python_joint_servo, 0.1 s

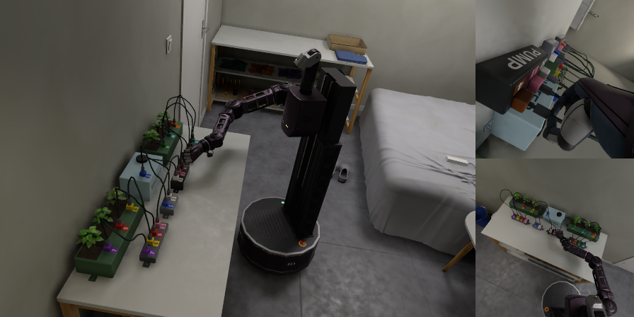R joints 71 3 -90 67 -10 -38 11, 679 137 105, 95 -18 -26, 20 98 4, 0, tips 15 28 91, 16 42 92, 6 38 52, -8 37 47, -18 35 42. Torso joints 578. Base. Camera 828 1504 1075, -25 -79 -57, -97 22 12
arm.servo_j([1.240, 0.051, -1.574, 1.168, -0.182, -0.662, 0.190])
arm.gripper.move(0.000)
arm.move_thumb(0.015, 0.028, 0.091)
arm.move_index(0.016, 0.042, 0.092)
arm.move_middle(0.006, 0.038, 0.052)
arm.move_ring(-0.008, 0.037, 0.047)
arm.move_little(-0.018, 0.035, 0.042)
torso.move(0.578)
base.move(0.000, 0.000, 0.000)

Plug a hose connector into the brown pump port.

arm.servo_j([1.224, 0.044, -1.572, 1.149, -0.204, -0.649, 0.200])
arm.move_thumb(0.016, 0.037, 0.087)
arm.move_index(0.018, 0.033, 0.086)
arm.move_ring(-0.009, 0.036, 0.047)
arm.move_little(-0.018, 0.035, 0.043)
